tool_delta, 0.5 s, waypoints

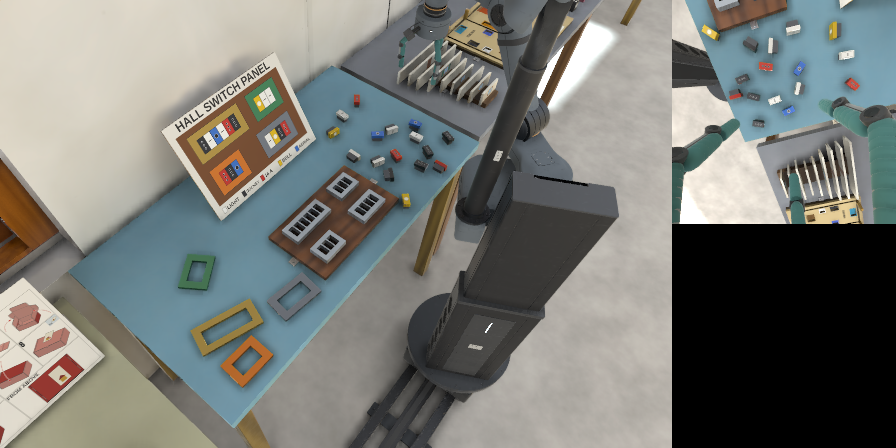R 289 986 1284, 0 100 0, -98 0 21, 128. Base. Camera 2219, 1 82 57, 100 -1 0

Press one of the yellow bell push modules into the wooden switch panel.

R499500500500500500500 B562469672
